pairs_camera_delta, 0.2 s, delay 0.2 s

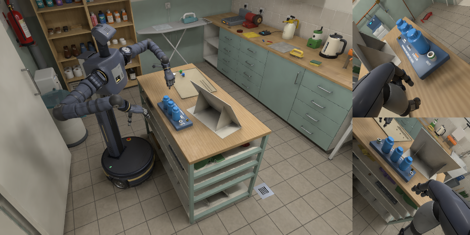R -234 14 1329, 6 77 63, 78 -43 46, 96, tips 15 -12 123, 21 106 124, 4 106 125, -13 107 122, -28 104 102. L -65 -264 1864, 4 76 64, -36 -59 72, 17, tips 15 -25 124, 15 -69 126, 6 -44 75, -10 -40 66, -22 -39 60. Base. Camera 1930, -5 -77 -63

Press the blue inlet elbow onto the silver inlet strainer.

R: position x=+0 y=+0 z=+0 thumb thumb_x=+0 thumb_y=+0 thumb_z=+0 | L: position x=+36 y=-54 z=+77 rotation rx=-0.4 ry=-4.3 rz=-3.5 grip=-1 thumb thumb_x=+0 thumb_y=+0 thumb_z=+0 index index_x=+0 index_y=+0 index_z=+0 middle middle_x=+0 middle_y=+1 middle_z=+0 ring ring_x=+0 ring_y=+0 ring_z=+0 little little_x=+0 little_y=+0 little_z=+0 | base forward=+0 left=+0 turn_left=+0.0
